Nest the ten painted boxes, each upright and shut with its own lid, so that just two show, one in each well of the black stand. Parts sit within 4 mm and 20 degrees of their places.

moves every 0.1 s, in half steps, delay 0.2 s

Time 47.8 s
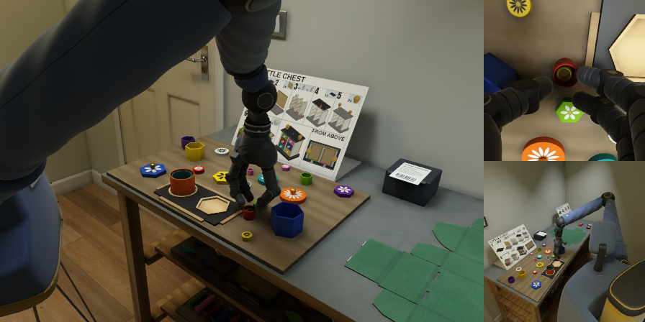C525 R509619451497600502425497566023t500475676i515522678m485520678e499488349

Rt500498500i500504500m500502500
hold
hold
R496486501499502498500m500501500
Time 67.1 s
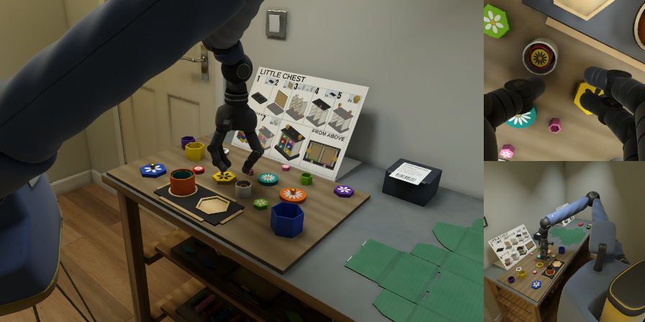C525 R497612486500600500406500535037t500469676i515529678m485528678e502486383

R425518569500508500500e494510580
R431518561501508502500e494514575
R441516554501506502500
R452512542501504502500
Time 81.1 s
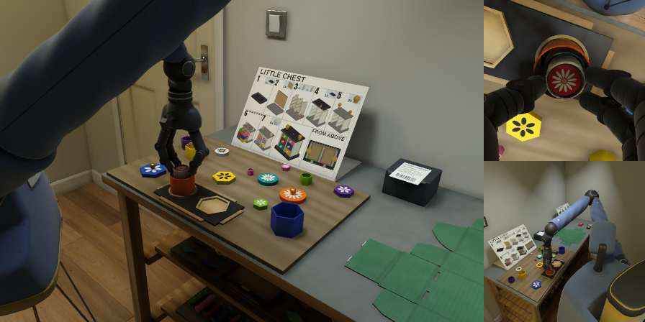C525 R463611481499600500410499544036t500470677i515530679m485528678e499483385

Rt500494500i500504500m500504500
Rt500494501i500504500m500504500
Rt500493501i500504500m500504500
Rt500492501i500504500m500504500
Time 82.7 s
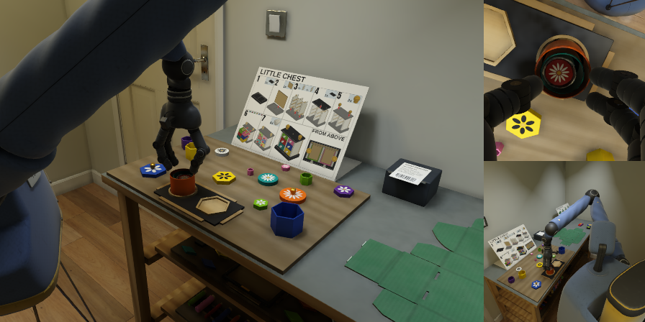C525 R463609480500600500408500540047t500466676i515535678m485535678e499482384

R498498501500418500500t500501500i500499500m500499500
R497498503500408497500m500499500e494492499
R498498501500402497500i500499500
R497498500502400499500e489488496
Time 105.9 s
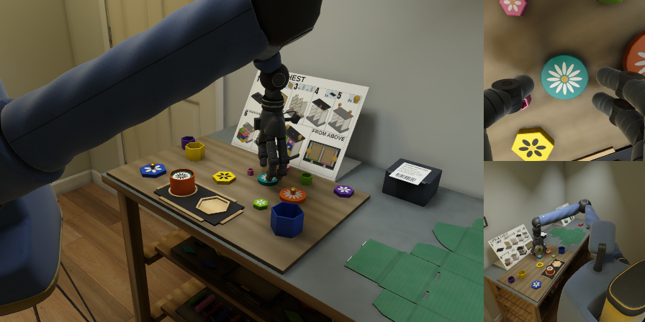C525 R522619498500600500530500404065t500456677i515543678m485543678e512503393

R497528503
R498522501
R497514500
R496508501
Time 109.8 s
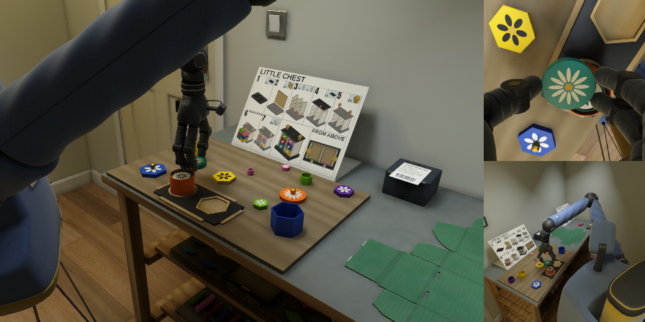C525 R470606483501600501464501407054t500465677i515541678m485541678e504489384

R472508494
R487504497
R496498501498500501500
R497498503
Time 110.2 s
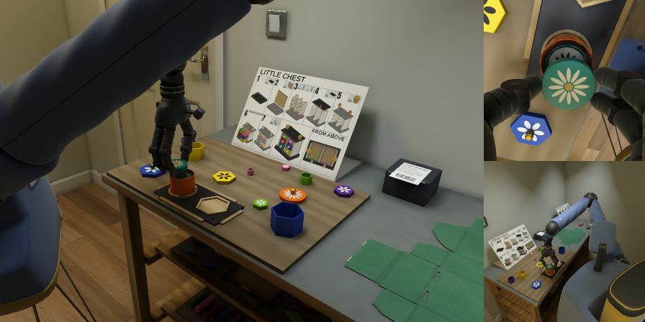C525 R459607480501600501454501411054t500465677i515541678m485541678e504489385

hold
hold
R512502498
R522508495
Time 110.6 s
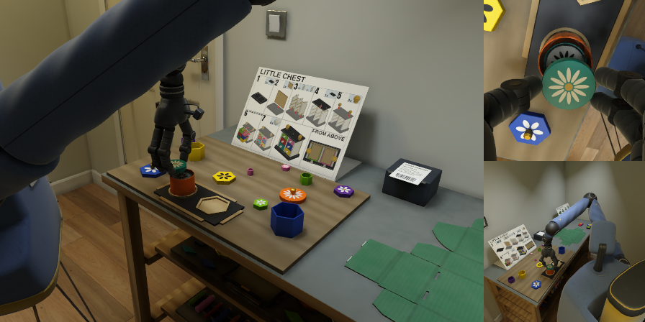C525 R459607480500600500454500411054t500465677i515541678m485541678e504489386

R520512496
R512512498
R503512500
R498512501
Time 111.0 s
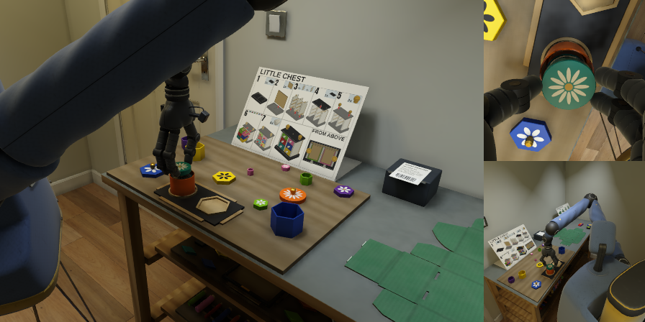C525 R463609480500600500454500411054t500465677i515541678m485541678e505491384

R496506501
R496500501
hold
R497498503
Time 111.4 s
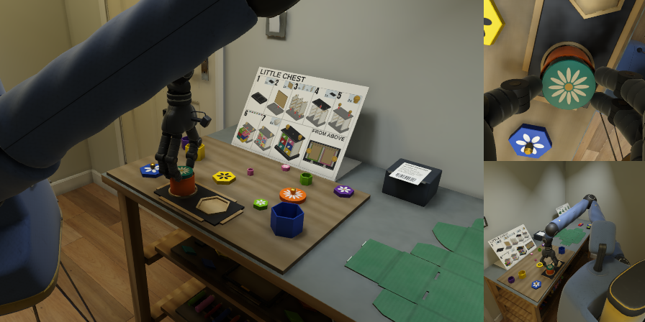C525 R463611480500600500454500411054t500465677i515541678m485541678e506492385

hold
hold
Rt500496500i500503500m500503500
hold
Ri500503500m500503500
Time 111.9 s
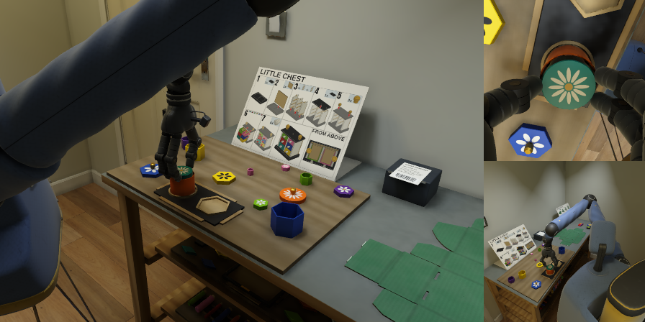C525 R463611480500600500454500411054t500465677i515541678m485541678e506492385

Rt500496500i500503500m500503500
Rt500496500i500503500m500503500
Ri500503500m500503500
Rt500496500i500503500m500503500
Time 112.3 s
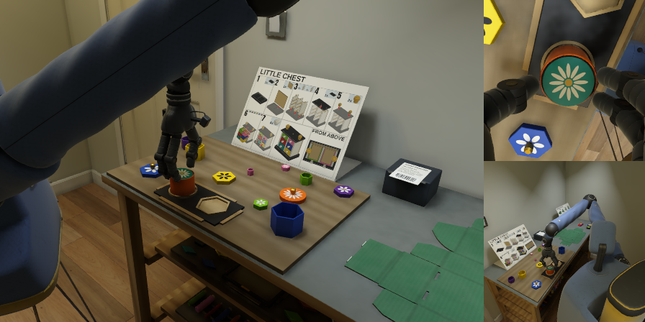C525 R463611480500600500454500411061t500461677i515544678m485544678e506492385

Ri500503500m500503500
Rt500497500
Rt500498500i500502500m500502500
Ri500502500m500502500
Ri500502500m500502500
R497496500t500497500i500498500m500498500
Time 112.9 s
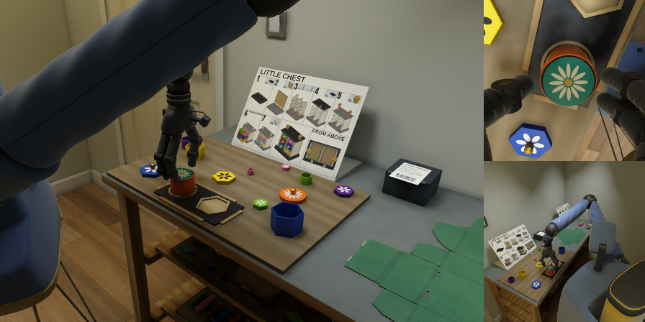C525 R463611480500600500454500411072t500455676i515549678m485549678e506492385

R491486495
R479478487e489484483
R463478474e488482479
R452488464e493488479
R456498466e497496484
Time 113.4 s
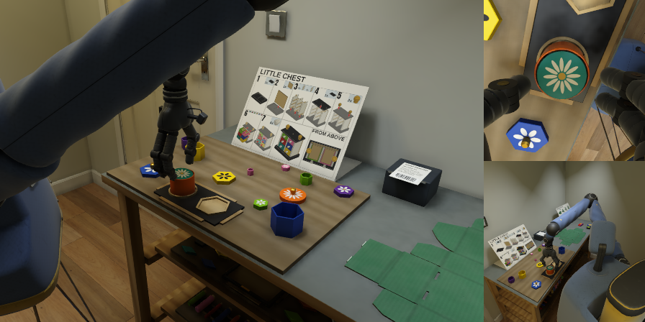C525 R460608478500600500454500411073t500452676i515547678m485547678e505490383

R464506475
R480508488
R492508496
R497508500
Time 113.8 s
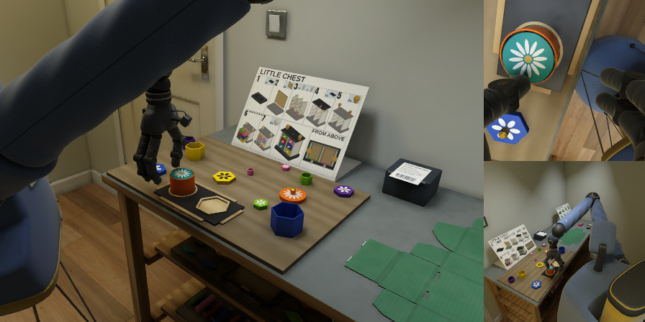C525 R452609471500600500454501411073t500452676i515547678m485547678e503488381

R498508501
R498508501
R497508503
R496506501
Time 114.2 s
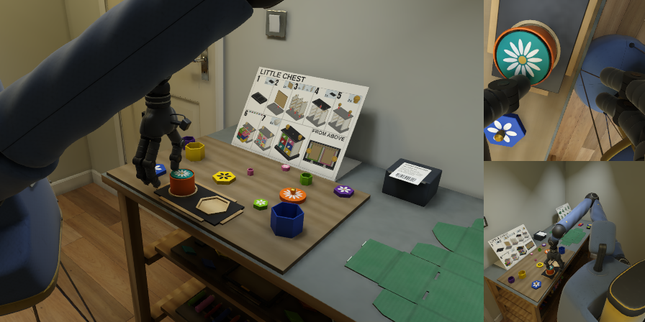C525 R452611471500600500454500411073t500452676i515547678m485547678e504489381

R497508500
hold
R500508500
R500506500
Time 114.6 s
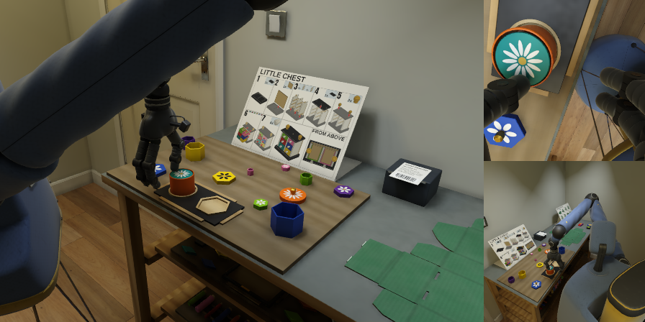C525 R452611471500600501454501411073t500452676i515547678m485547678e505490382

R499504498t500500501
R500504497
hold
hold
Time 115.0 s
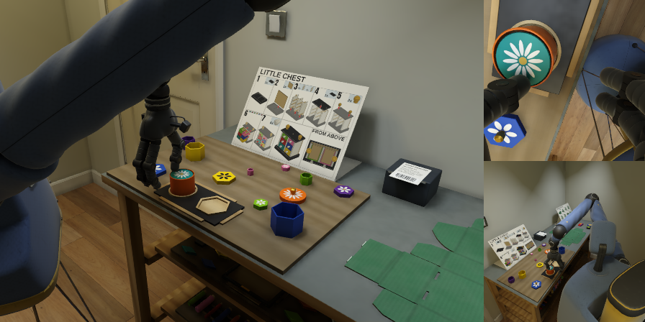C525 R452611471501600502454502411073t500452676i515547678m485547678e505490381

R500504500
R500498500t500501501
R501490502
R512480511
R523474522
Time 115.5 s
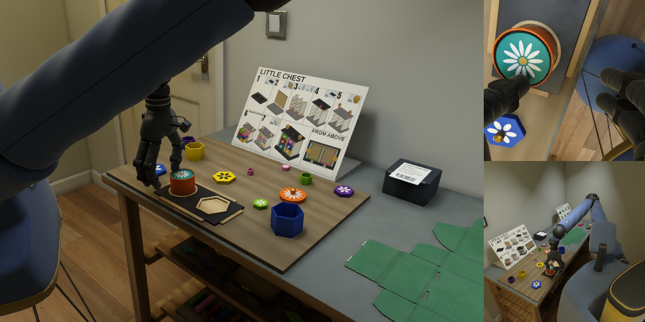C525 R452611471500600501454501411073t500452677i515547678m485547678e505490380

R533484530t500500499
R536496535e502502512
R531506529
R521508522
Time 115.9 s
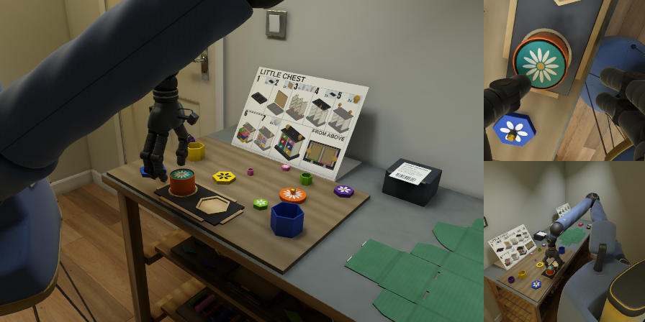C525 R457608474500600500454500411072t500452677i515547678m485547678e505490381

R509506511
hold
R498498501
hold
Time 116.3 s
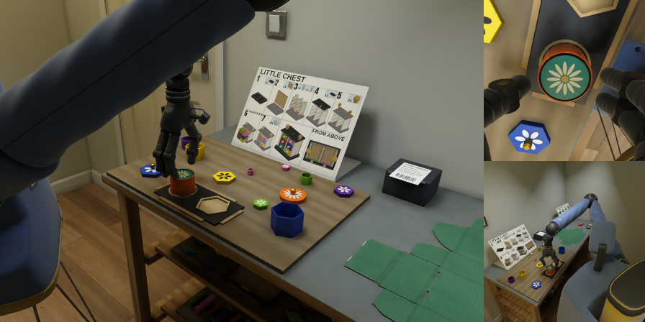C525 R463609479500600500454500411072t500452676i515547678m485547678e505491384

R498498501t500497500i500502500m500502500
R503490500
R513484500500502500500
R533486499500508500500
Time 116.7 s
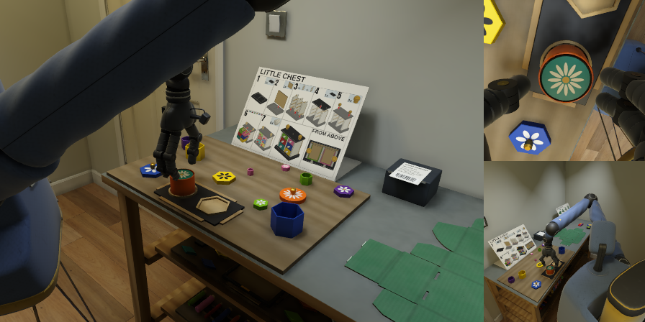C525 R463609479500600500454500411074t500451676i515548678m485548678e505491384

R550492498500516500500
R570500497500524500500e509514470
R584504495499532498500
R594508495499536498500
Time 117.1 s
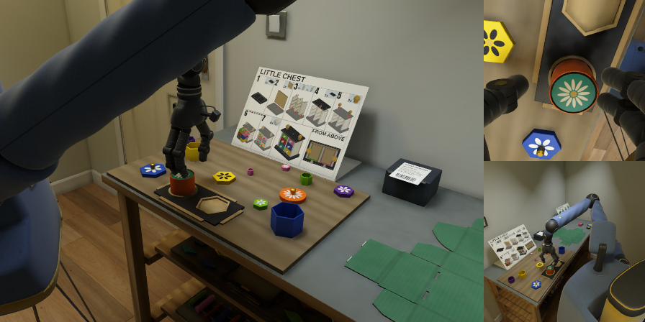C525 R471607479499600500447500415076t500450676i515549678m485549678e506491379

R601512494500538497500e503506472
R604514495500540497500e492490478
R603510496500538497500e499500483
R603512496500538497500e511520485
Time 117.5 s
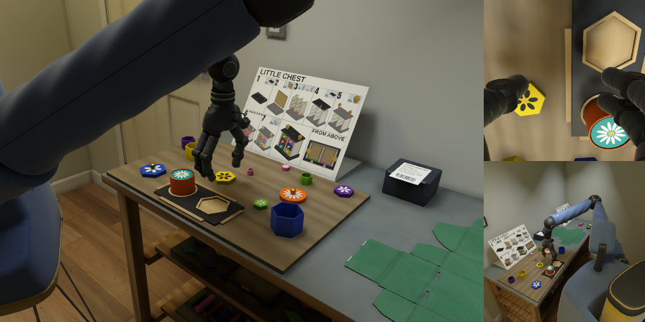C525 R493610477499600500426500433076t500450676i515549678m485549678e507494373

R604514495500540497500e517528489
R604516495499540498500e519530492
R601514494499538498500e519528498
R590514496500534497500e516526500
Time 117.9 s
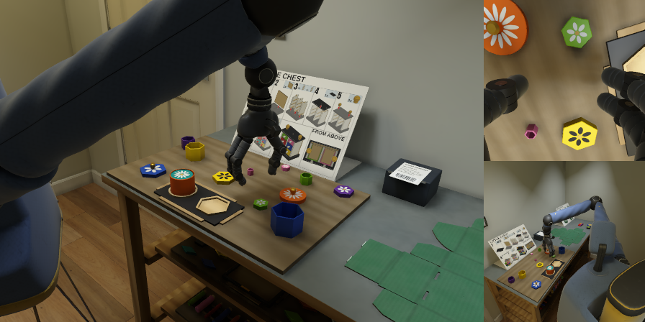C525 R515613476499600500410500457077t500450676i515549678m485549678e509496370

R574510496500530497500e513522503
R556508498500520497500e509518505
R540504501500512497500
R518502500
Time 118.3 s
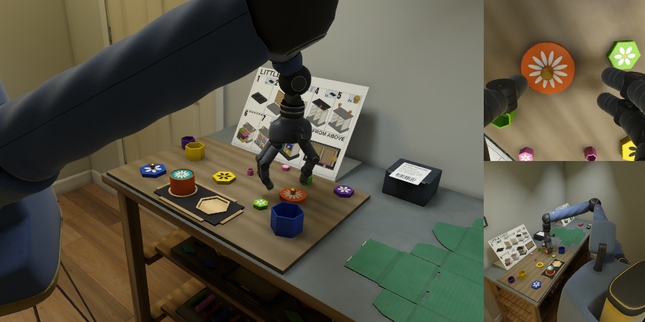C525 R534616474499600500402499479077t500450676i515549678m485549678e512502370

R504498499
hold
hold
R497510503
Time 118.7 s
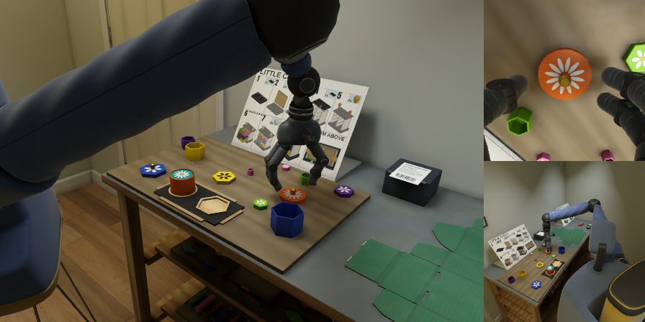C525 R538617474500600500402500483077t500450676i515549678m485549678e512503371

R498520504
R498526504
R495524504500502500500
R495524504
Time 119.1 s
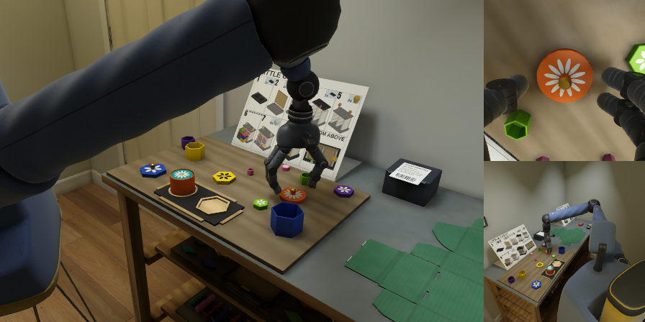C525 R538620474500600500402500482077t500450676i515549678m485549678e513504371

R497522503
R498516501
R497508500
R497502500
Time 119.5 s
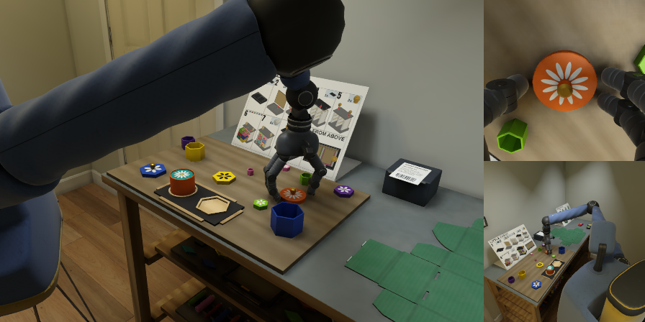C525 R538625475500600500401500483077t500450676i515549678m485549678e515507372

hold
Ri500501500m500501500
hold
Rt500504500i500496500m500496500
Rt500505500i500495500m500495500
Rt500505500
Rt500505500i500495500m500495500
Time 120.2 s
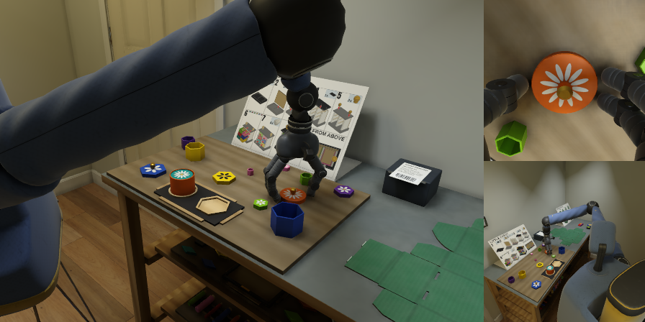C525 R538626475499600500401499483076t500450676i515548678m485548678e515508372

Rm500495500
Ri500495500
Ri500498500m500498500
Rt500503500i500497500m500497500
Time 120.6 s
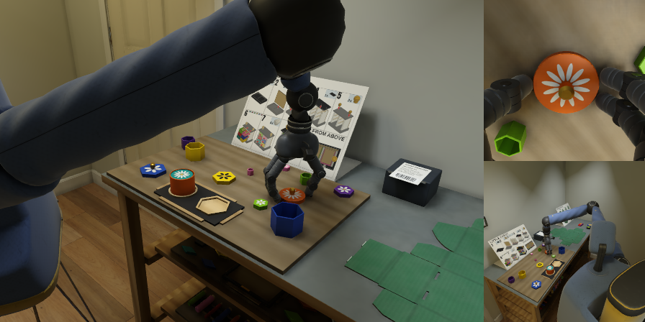C525 R537626475499600500401499483069t500455677i515547678m485547678e515508372

hold
R498500501
R498496501
R498488501
R493478501t500502500i500497500
R478468502500504500500t500503500e490482498
R460464505500510500500
R436462511500518500500m500498500
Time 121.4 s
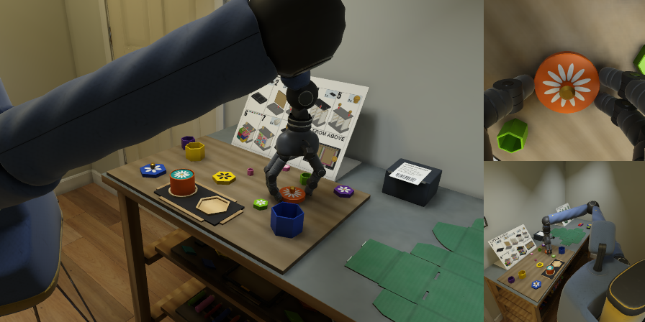C525 R537624475500600500401500483066t500457677i515545678m485545678e515507372

R418464513500522500500
R402466513500526500500e481464508
R393468515498528501500e471448516
R389470513498528501500e477460516
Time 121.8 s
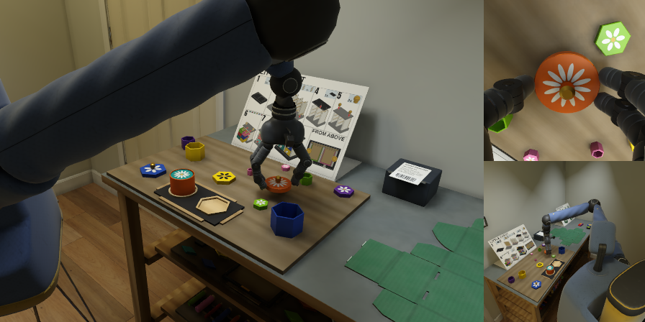C525 R525617476500600501400501495066t500457677i515545678m485545678e512503371

R389474513500528503500e487480513
R389476513500528503500e493488516
R391478515500528503500e493488524
R389480516500528503500e492488528
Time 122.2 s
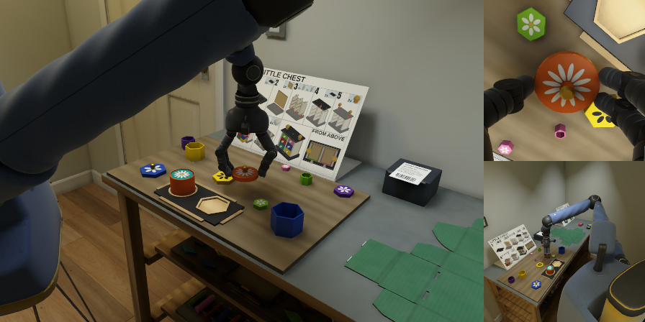C525 R503611479501600500401501516066t500457677i515545678m485545678e507494374

R391480515500526503500
R399484513500524503500
R416490512500522503500
R438500510500514503500
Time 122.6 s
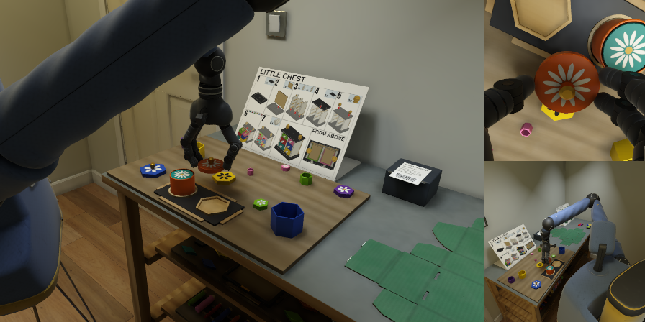C525 R480607482501600500406501535066t500457677i515545678m485545678e505490380

R459504507500508503500e500502518
R478504505
hold
hold
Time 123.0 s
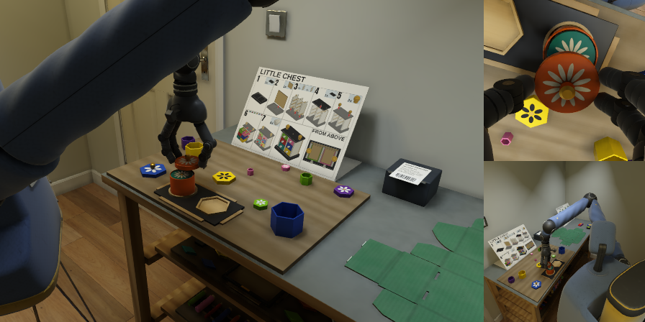C525 R467607484501600500411500546066t500457677i515545678m485545678e504489386

hold
R494500489
R489502480
R490504475
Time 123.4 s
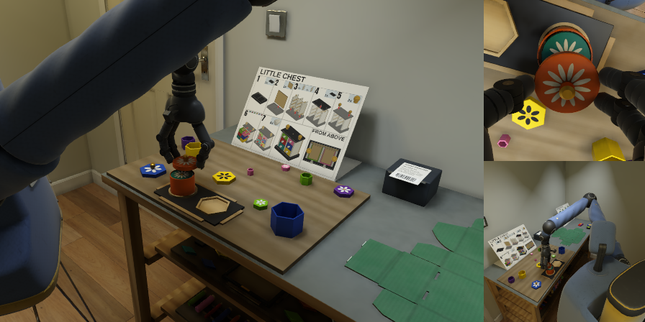C525 R466607484500600500411500546066t500457677i515545678m485545678e504489386

R491506476
R493508485
R495508494
R497508500
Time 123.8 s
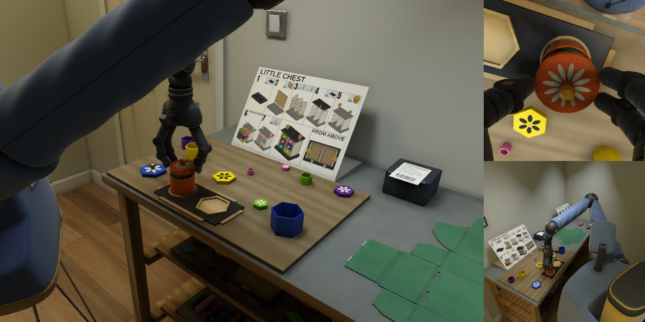C525 R464608479500600500411500546066t500457677i515545678m485545678e505490383

R497510500
R497514500
R497518500
hold
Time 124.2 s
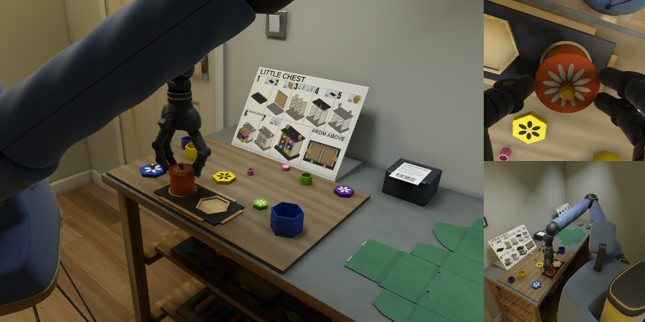C525 R464610478500600500411500546066t500457677i515545678m485545678e506491383

R499502498
hold
hold
hold
